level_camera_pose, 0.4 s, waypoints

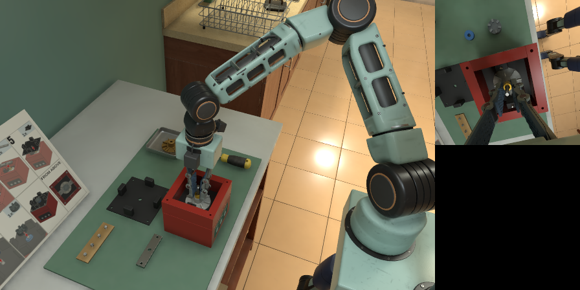R -17 716 617, 0 100 0, 93 0 -36, 17. Base. Camera 855, 3 67 74, 100 -5 0
R496679404500600500593500464017 B500500500

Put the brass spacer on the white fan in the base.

R496679404500600500593500463028 B501500500
